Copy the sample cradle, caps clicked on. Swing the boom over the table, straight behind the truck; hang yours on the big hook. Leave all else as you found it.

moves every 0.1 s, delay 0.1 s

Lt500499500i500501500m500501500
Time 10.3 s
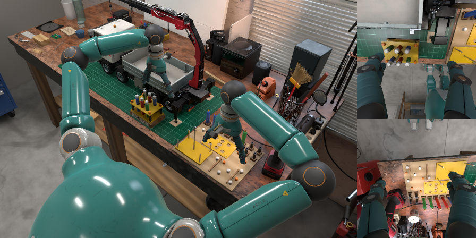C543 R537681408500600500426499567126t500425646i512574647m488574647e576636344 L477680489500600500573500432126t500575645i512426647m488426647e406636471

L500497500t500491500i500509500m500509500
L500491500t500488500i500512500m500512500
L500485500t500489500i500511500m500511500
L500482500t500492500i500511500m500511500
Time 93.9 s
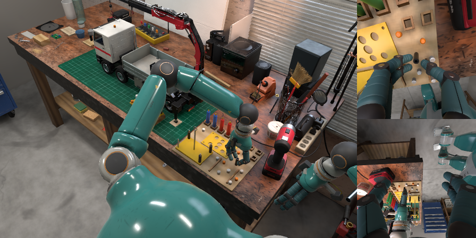C543 R584684370475594523434500425110t500436646i512563647m488563647e630642289 L555715422500600500553500415017t500517646i512484646m488484646e488631441

L500500500t500494500i500504500
Li500504500m500504500
Lt500494500i500504500m500505500
Lt500494500i500504500
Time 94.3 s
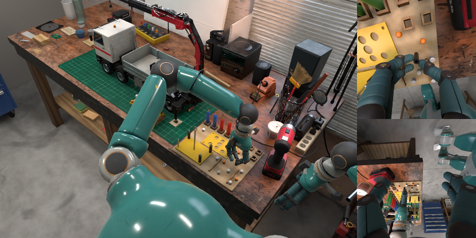C543 R584684370475594523434500425110t500436646i512563647m488563647e630642289 L555715422500600500553500415007t500511646i512487646m488488646e488631441

Lt500499500i500499500m500505500
Lm500505500
Li500500499m500505500
Lt500495498i500503499m500500499
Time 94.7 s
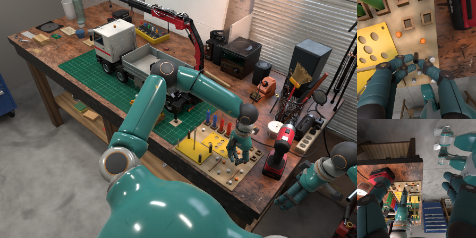C543 R584684370475594523434500425110t500436646i512563647m488563647e630642289 L555715422500600500553500415004t500511646i512486647m488494647e488631441

Lt500493498i500505499m500500499
L500499500t500494498
L500491500t500496499
L500482500i500506498
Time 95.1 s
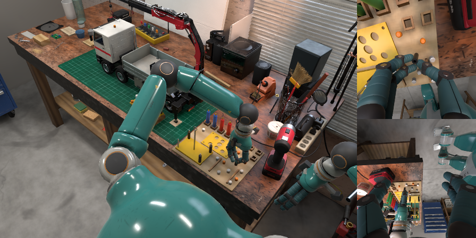C543 R584684370475594523434500425110t500436646i512563647m488563647e630642289 L555714422500600500553500415001t500508645i512486647m488494646e487630441

L497471499
L491463497t500497499
L478463493
L464470490501500500500e466479498
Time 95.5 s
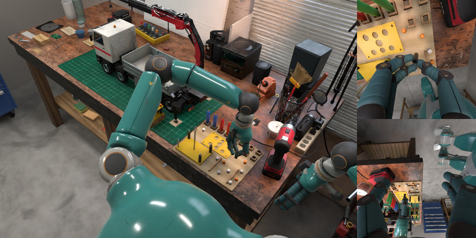C543 R584684370475594523434500425110t500436646i512563647m488563647e630642289 L551700421500600500553500415001t500508646i512486647m488494646e480624440

L455482488e460483500
L451492488e457490502
L449498493e454497503
L448500500e450502503
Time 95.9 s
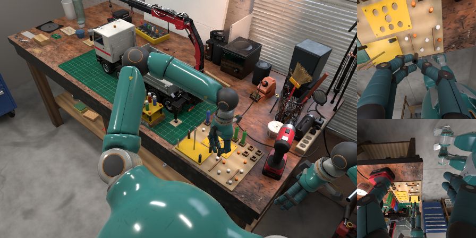C543 R584684370474594523434500425110t500436646i512563647m488563647e630642289 L530695416501600501553500415001t500508646i512486647m488494646e461619440

L450500511e447508503
L454500522e446513501
L460501532e450517499
L467500538e456518497
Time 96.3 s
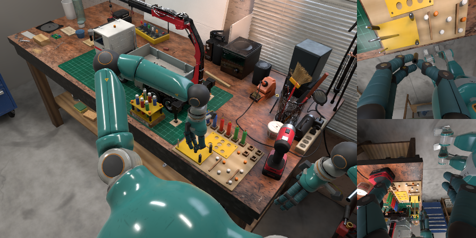C543 R584684370475594523434500425110t500436646i512563647m488563647e630642289 L510695425501600501553500415001t500508646i512486647m488494646e438624441

L473501539e464516496
L477502535
L481503529
L485504523
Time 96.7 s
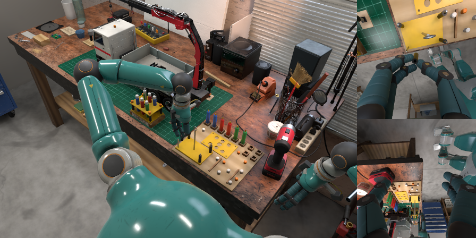C543 R584684370475594523434501425110t500436646i512563647m488563647e630642289 L499695440500600501553501415001t500508646i512486647m488494646e425630439

L492507513
L497508505501501500500
L500506501
L500504500
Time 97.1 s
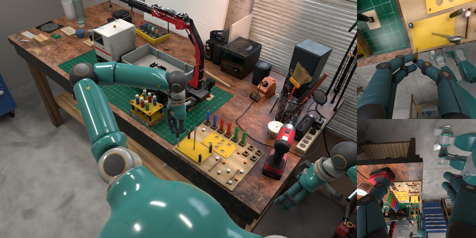C543 R584684370475594523434500425110t500436646i512563647m488563647e630642289 L497698444500600502552501415001t500508646i512486647m488494646e423632439

L500503500
L500502500
hold
hold
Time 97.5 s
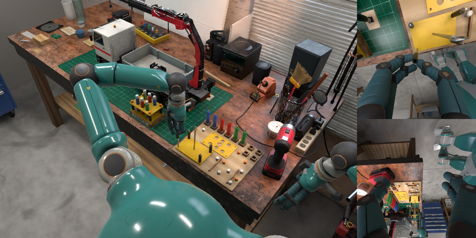C543 R584684370475594523434500425110t500436646i512563647m488563647e630642289 L497699444500600502552501415001t500508646i512486647m488494646e423633439

hold
L501502498502500499500
L502503496504500498500
L501504497
L500504499502500500500
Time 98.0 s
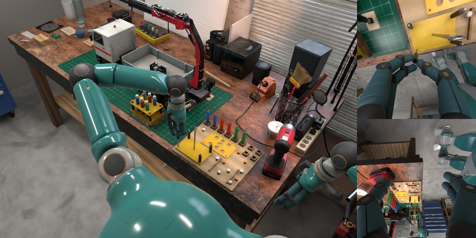C543 R584684370475594523434500425110t500436646i512563647m488563647e630642289 L498700443502600505552504415001t500508646i512486647m488494646e423633439

L500504500
L500504500
L500504500
L500504500
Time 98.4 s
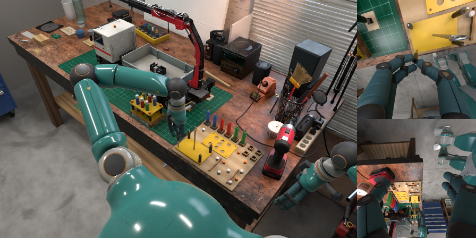C543 R584684370475594523434500425110t500436646i512563647m488563647e630642289 L498702443501600506552505415001t500508646i512486647m488494646e423633439

L500503500
hold
hold
L500507500
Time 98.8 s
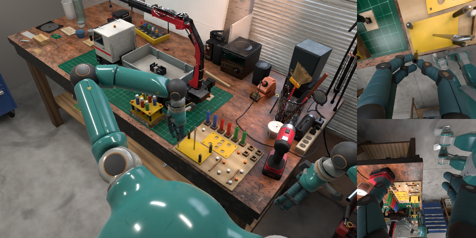C543 R584684370475594523434500425110t500436646i512563647m488563647e630642289 L498703443501600506552505415001t500508646i512486647m488494646e423633439

L500514500
L500519500
L500520500
L500517500e503500502
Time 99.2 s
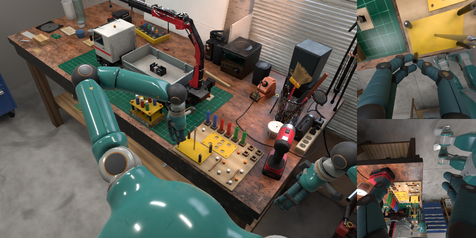C543 R584684370475594523434500425110t500436646i512563647m488563647e630642289 L498710443501600506552505415001t500508646i512486647m488494646e424635441

L500512500t500498499i500505498
L500506500t500499500i500502500
Lt500501500i500499500m500499500
Lt500502500i500497500m500497500
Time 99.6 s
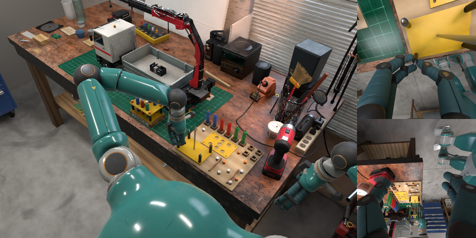C543 R584684370475594523434500425110t500436646i512563647m488563647e630642289 L498713443501600506552505415002t500509646i512486647m488494646e425635441

Lt500504500i500496500m500496500
Lt500505500i500495500m500495500
Lt500507500m500493501
Li500500499
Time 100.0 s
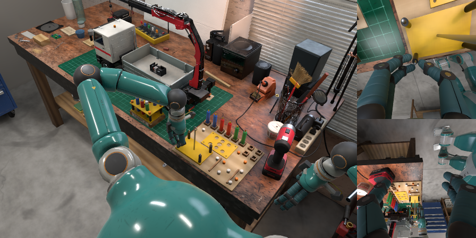C543 R584684370475594523434500425110t500436646i512563647m488563647e630642289 L497713443501600506552505415012t500514646i512481647m488489646e425635441

Li500503500m500496501
hold
L500499500i500502500
L500491500m500499500
